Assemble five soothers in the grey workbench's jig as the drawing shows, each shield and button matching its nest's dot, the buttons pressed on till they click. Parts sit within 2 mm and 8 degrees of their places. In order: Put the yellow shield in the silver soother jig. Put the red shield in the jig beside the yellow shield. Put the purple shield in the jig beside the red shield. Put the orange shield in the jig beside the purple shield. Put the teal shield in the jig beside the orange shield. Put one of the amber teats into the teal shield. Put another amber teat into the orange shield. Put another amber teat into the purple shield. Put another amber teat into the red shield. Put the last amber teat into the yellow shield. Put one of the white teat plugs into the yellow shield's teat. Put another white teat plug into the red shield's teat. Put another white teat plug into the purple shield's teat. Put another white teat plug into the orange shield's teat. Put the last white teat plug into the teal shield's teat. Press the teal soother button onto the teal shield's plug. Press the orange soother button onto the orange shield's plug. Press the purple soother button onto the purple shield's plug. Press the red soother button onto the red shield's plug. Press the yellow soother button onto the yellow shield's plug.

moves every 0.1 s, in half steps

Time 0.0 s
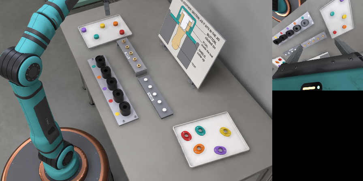C551 R457717549499600500487500599110

R497498496500500500460
R506500489500498500460
R521506474500496500460
R544514451500494500460
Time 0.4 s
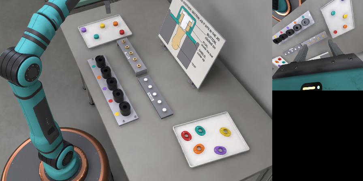C551 R458717548499600500486500599070

R564524431500492500464
R579530414500488500500
R590534404500486498500
R594536397500486498500
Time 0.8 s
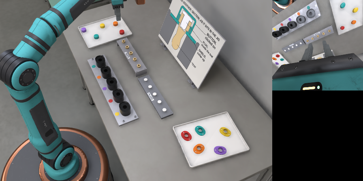C551 R472723534499600500479500598034

R596536394500486498500
R598538394500486498500
R598538394500486498500
R598538394500486498500
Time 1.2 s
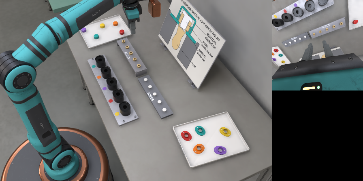C551 R488729518499600500472500596034

R598536396500486498500
R598536394500484498500
R598536396500484498500
R598538394498484498500
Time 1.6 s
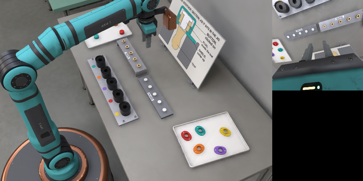C551 R504735501499600501464499593034

R598538394498486498500
R598538396498486498500
R598538396500486498500
R598538396500486498500
